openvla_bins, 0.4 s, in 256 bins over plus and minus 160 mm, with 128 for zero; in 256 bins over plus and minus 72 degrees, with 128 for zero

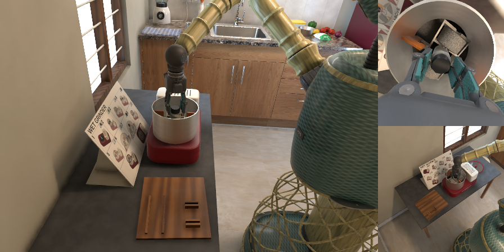R -59 -79 1137, -4 83 56, 96 -12 25, 51. Base. Camera 803, 5 -83 -56

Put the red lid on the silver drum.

127 102 120 128 125 129 116 128 128 128
